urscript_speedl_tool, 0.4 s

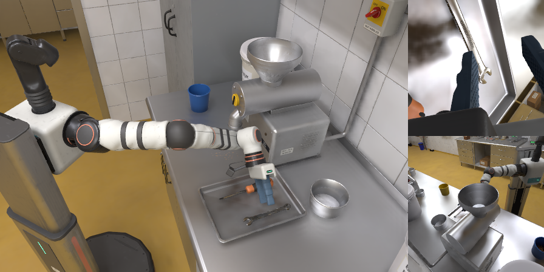R 185 858 667, 20 71 -68, 20 -71 -68, 49. Camera 1787, -1 66 75, 100 1 0

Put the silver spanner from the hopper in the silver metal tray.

speedl(in_tool([-0.044, 0.119, -0.103, 0.31, -0.43, 0.28]), a=5)
rq_move(10)
